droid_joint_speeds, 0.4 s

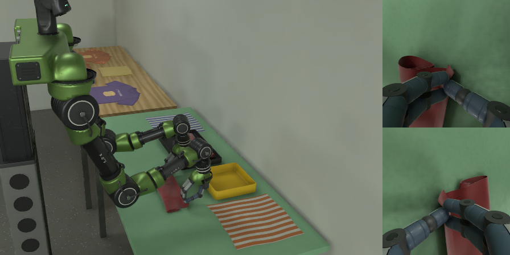R joints -13 16 93 -2 -99 -166, 497 -112 27, -49 1 -87, -87 2 49, 0, tips 0 -6 143, 12 5 144, -12 5 144. L joints -12 16 94 -3 -99 -165, 497 121 27, -49 -4 -87, 87 7 -49, 0, tips 0 6 142, 12 -6 144, -12 -6 144. Torso joints 637. Base. Camera 19 -1424 1014, 31 85 -43, 94 -33 3

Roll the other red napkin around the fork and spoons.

[0.00, 0.01, 0.03, 0.00, -0.04, 0.00, 0.86, 0.000, -0.058, 0.018, 0.000, 0.047, 0.011, 0.000, 0.052, 0.013, 0.00, 0.01, 0.03, 0.00, -0.04, 0.00, 0.86, 0.000, 0.055, 0.019, 0.000, -0.046, 0.013, 0.000, -0.049, 0.013, 0.000, 0.000, 0.000, 0.000]
